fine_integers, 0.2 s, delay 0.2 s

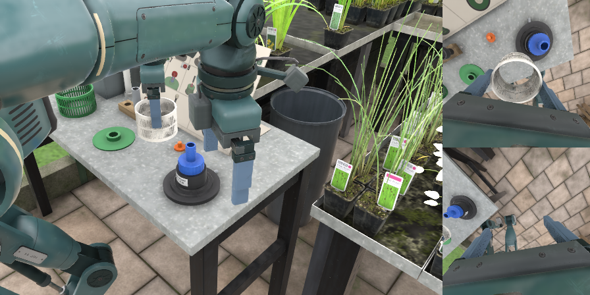R 397 -273 1077, 0 0 -100, 0 -100 0, 110. L 365 89 970, 0 0 -100, -18 -98 0, 92. Base. Camera 249 -663 1409, 28 76 -58, 94 -33 2
39652,-27330,107674,31412,-2,-8,11000,36527,8899,97007,-31276,2783,29,9202,0,0,0

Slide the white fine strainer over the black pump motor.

39653,-27326,107683,31419,-1,-2,11000,42007,3413,98233,-31412,-741,-42,9000,-8,4,0
